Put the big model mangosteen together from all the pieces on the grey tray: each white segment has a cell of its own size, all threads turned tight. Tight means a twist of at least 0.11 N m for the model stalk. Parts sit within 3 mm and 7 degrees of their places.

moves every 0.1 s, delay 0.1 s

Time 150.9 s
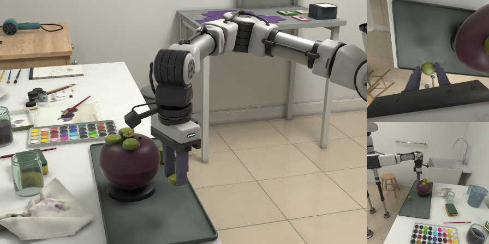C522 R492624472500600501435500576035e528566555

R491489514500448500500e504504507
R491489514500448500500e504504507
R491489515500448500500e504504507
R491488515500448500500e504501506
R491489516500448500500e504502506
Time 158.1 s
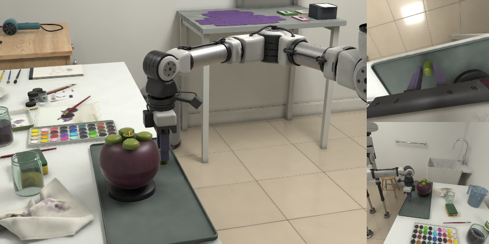C522 R482639530501600501526500403028e555581584

hold
R500500500500501500493
hold
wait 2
R500500500500499500493
hold
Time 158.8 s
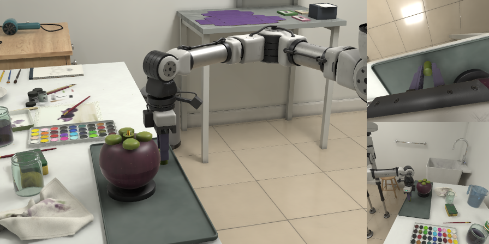C522 R482639530501600501525501403020e555581584

R500499500500500500493
R500492500500499500504
R500483499500497500500
R499470496500495500500e496483497
R496460493500492500500e494477495
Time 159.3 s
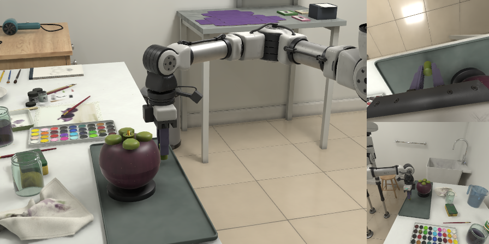C522 R482635529501600501529500404020e555580584

R493453487500489500500e488475490
R490452481500487500500e484476486
R486455473500486500500e476478479
R484460467500486499500e474479475
R481467461500486500500
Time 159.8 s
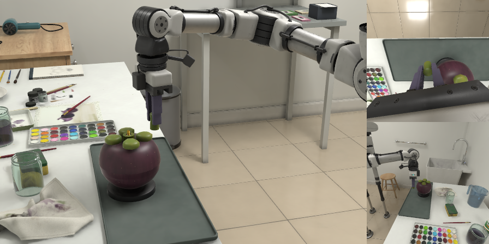C522 R477610519500600501549500413020e548568578

R479472458500486500500
R480481460500488500500
R481489464500491500500e474505470
R486498473500495501500e478521477
R491503482500497501500e480539481
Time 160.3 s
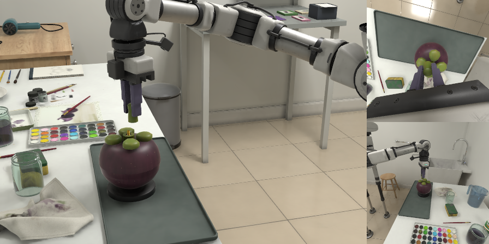C522 R467599499501600501566500425020e533563560

R496504493e487533488
hold
R500500500500500500500
hold
hold
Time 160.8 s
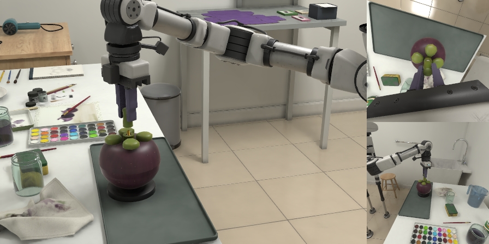C522 R466600496500600501568500426020e527574555

R500503501
R501505500
R500506500e502497503
R500504500e502494503
R500502500
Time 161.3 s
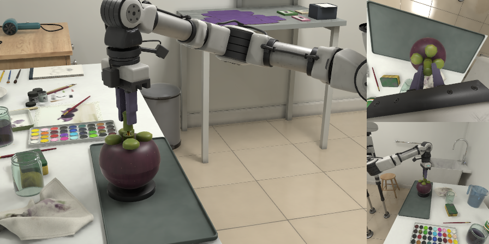C522 R466602496500600501567500426020e527574555

R500503500
hold
R500501500
R500502500
R500503500
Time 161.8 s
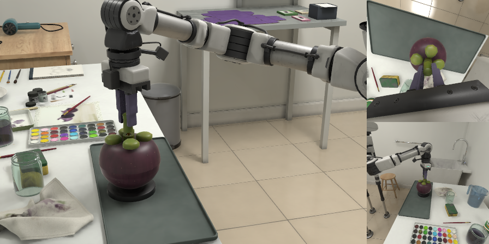C522 R466603496500600500568500426020e528574556

R500503500e502496502
R500503500e502493502
Re502496502
hold
hold
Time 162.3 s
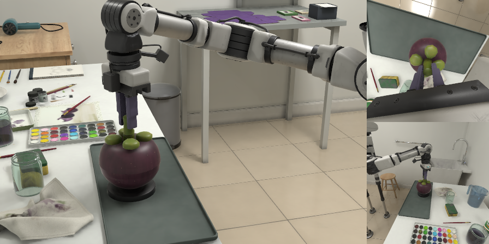C522 R466605496500600500568500426020e528572557

R500500500500511500500e504483502
R500501500500525500500e507470503
R500501500500540500500e506475502
R500501500500551500500
R500501500500556500500e502492500
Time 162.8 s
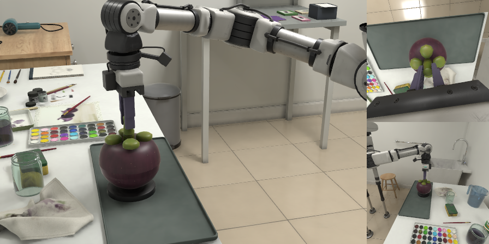C522 R466605496500600500530500405020e530564557

R500501500500557500500
R500501500500557500500e502492500
R500501500501557500500
R500501500501557500500e502491499
R500501500500557500500
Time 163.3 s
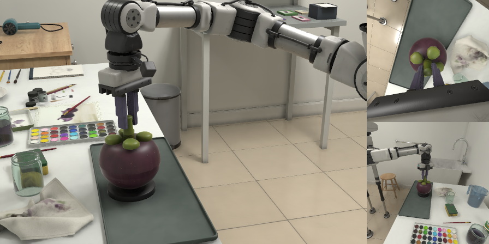C522 R466605496500600500433500426020e531560558

R500501500500558500500e502491499
R500501500501558500500
R500501500500557500500
R500501500500557500500
R500501500501557500500e502491498
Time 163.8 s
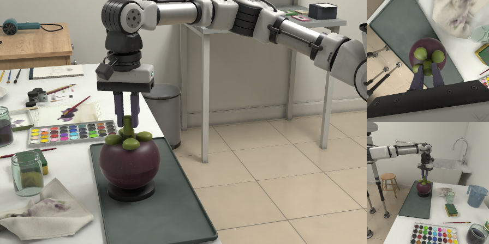C522 R466605496500600500402500522020e532556557

R500501500500557500500
R500501500500557500500e503491499
R500501500500557500500e503487497
R500501500500557500500
R500501500500557500500e499501500
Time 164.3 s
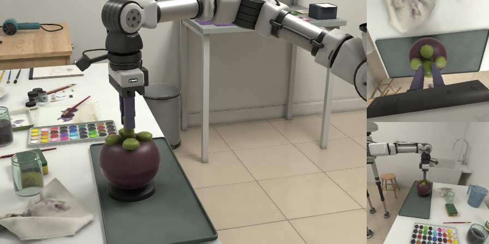C522 R466605496500600500470500596020e534551557

R500501500500557500500
R500501500500557500500
R500501500500558500500
R500501500500558500500e499502500
R500501500500557500500
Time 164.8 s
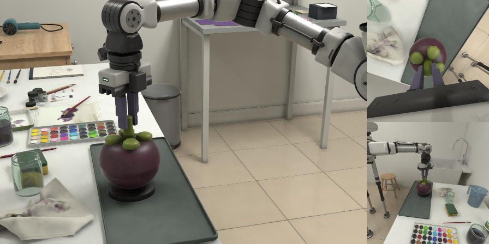C522 R466605496500600500569500573020e534550556

R500501500500557500500
R500501500500557500500
R500501500500555500500
R500501500500546500500e502491497
R500501500500533500500
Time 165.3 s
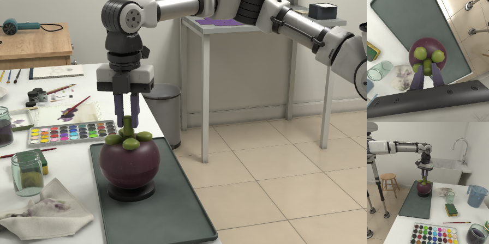C522 R466605496500600500598500480020e534548556

R500501500500518500500
hold
hold
hold
R500501500500500500510
R500501500500500500507
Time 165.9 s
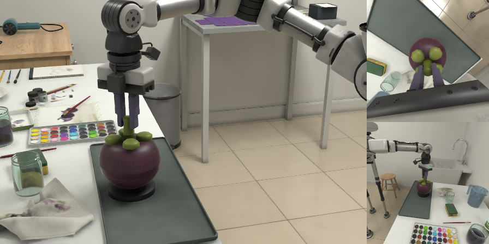C522 R466605496500600500591500458020e535546555

hold
R500501500500499500500
hold
hold
R500500501500493500500
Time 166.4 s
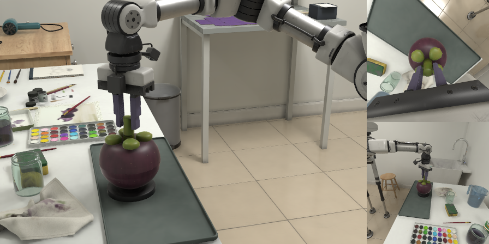C522 R466605496500600500591500458027e535546555

R500500500500482500500
R500500500500467500500e498506501
R500500500500452500500
R500500500500444500500e497511503
R500500500500441500500
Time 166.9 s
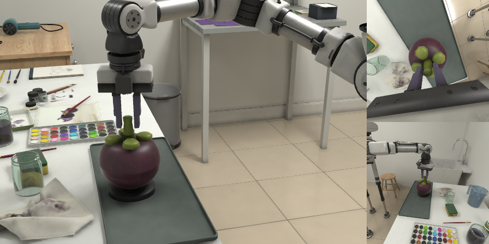C522 R466605496500600500599500513027e534549556

R500500500500440500500e497511502
R500500500500440500500
R500500500500441500500e497510501
R500500500500441500500
R500500500500440500500e496510500
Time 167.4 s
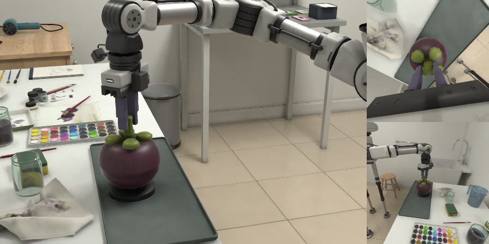C522 R466605496500600500534500594027e533555557

R500500500500440500500
R500500500500441500500e497506499
R500500500501441500500
R500500500501440500500e497507499
R500501500500440500500
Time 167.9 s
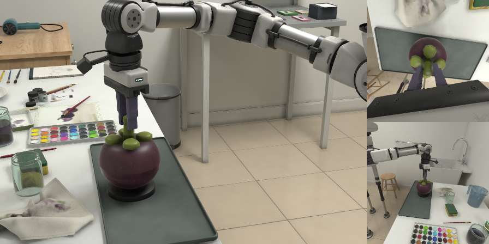C522 R466605496500600500432500574027e531560558

R500500500500441500500e498507500
R500501500500441500500
R500500500500440500500e499506500
R500500500500440500500
R500500500500441500500e498505499
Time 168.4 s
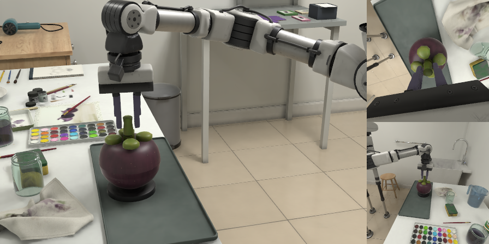C522 R466605496500600500404500473027e530565558

R500500500500441500500e499499499
R500500500500440500500e502490500
R500500500500440500500e502492500
R500500500500441500500
R500500500500441500500e499505500
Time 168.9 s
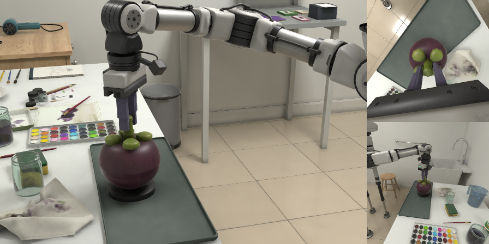C522 R466605496501600500479501402027e530564558

R500500500500447500500
R500500500500458500500
R500500500500473500500
hold
hold
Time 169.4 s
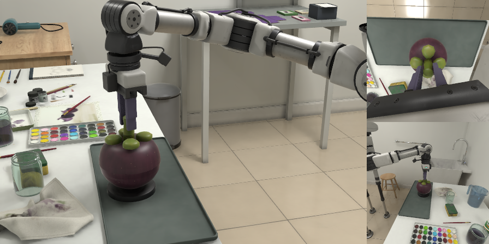C522 R466605496500600501551500414027e530567558

R500500500500500500500
hold
hold
R500500500500500500493
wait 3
R500500500500500500493
hold
hold
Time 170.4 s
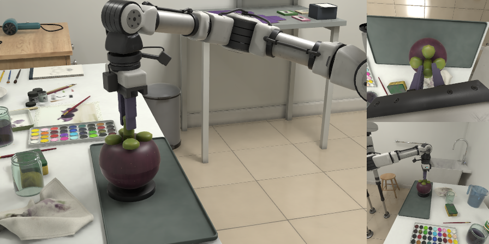C522 R466605496500600501552500415020e530567557

R500500500500500500493
R500500500500507500504e500498500
R500500500500518500500
R500500500500533500500e501495500
R499500500500548500500
R499500500500556500500e502492500
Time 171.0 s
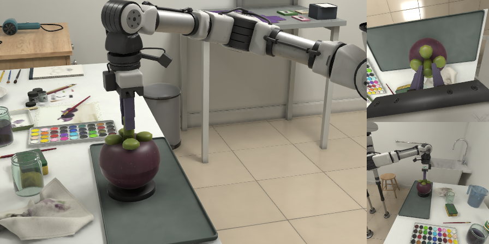C522 R466605496500600501528500404020e530566558

R500500500500559500500
R500500500500560500500e503492501
R499500501500560500500
R500501501500560500500e501494500
R500501501500560500500e502491500
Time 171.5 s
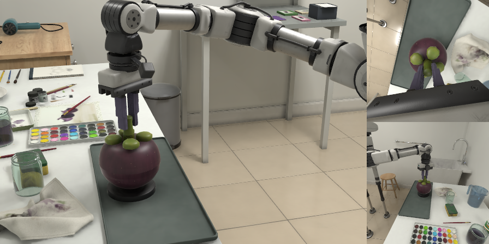C522 R466605495501600500429501429020e531562558

R500501501500559500500
R500501501501559500500e502491499
R500501501501560500500
R500501501501560500500e503489499
R500501501501560500500
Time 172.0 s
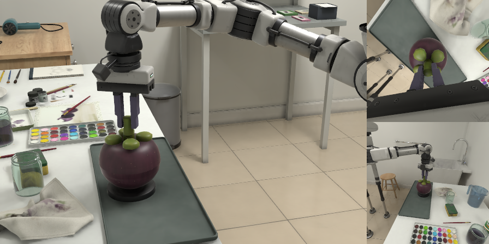C522 R466605495500600500405500530020e532558558

R500501501501560500500e503488498
R500501501500559500500
R500501501500559500500e503488498
R500501500500560499500
R500501500500560500500
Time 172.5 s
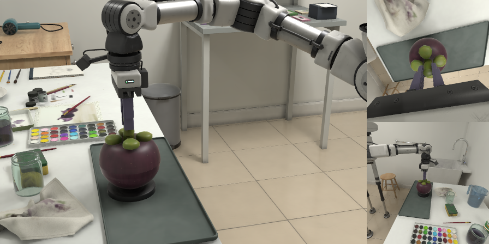C522 R466605496500600500483500599020e533552557

R500501500500559500500e500500500
R500501500500560499500
R500501500500560500500e499503500
R500501500500560500500
R500501500500559500500
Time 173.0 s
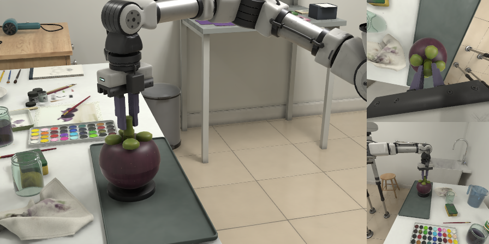C522 R466605496500600500580500560020e534551556

R500501500500559500500
R500501500500553500500e503489497
R500500500500542500500
R500500500500527500500
R500500500500512500500
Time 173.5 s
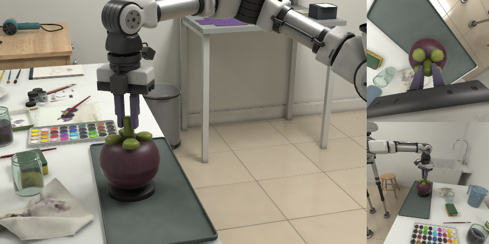C522 R466605496500600500594500467020e535547555

hold
hold
R500500500500500500510
R500500500500500500507
hold
hold
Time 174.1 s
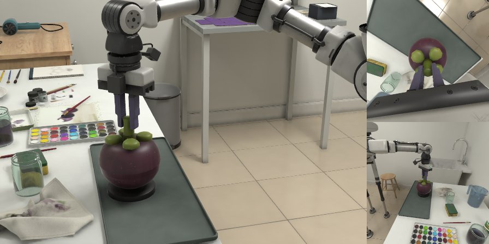C522 R466605496500600500590500457022e535547555

R500500500500498500500
R500500500500487500500
R500500500500474500500e498504501
R500500500500459500500
R500501500500448500500e497511503
